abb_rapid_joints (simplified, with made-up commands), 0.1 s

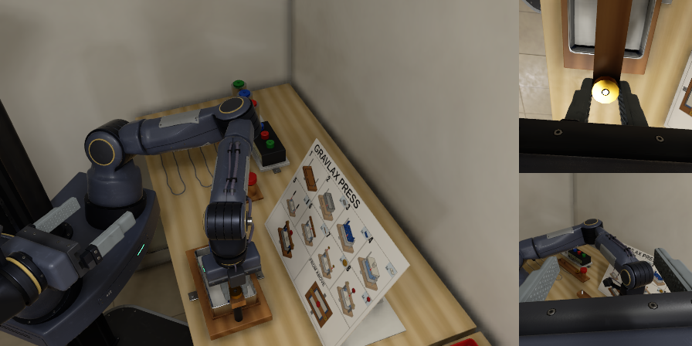R joints -16 -6 -33 103 62 94 66, 357 -176 496, 14 99 -7, 97 -13 19, 110. L joints 8 71 68 85 -75 90 -158, 479 -14 132, -1 0 -100, 76 65 0, 29. Torso joints 580. Base. Camera 774 -526 993, -30 68 -67, 93 36 -5
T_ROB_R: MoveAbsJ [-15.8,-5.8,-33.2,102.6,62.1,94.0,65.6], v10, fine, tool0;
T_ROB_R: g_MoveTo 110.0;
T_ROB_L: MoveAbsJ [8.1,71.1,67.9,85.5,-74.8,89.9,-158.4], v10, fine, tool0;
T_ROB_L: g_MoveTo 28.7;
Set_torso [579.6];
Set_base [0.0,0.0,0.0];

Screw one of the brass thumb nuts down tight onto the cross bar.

T_ROB_L: MoveAbsJ [8.0,71.1,67.9,85.4,-74.7,90.0,-158.6], v10, fine, tool0;
T_ROB_L: g_MoveTo 38.7;
Set_base [0.0,-0.1,0.0];
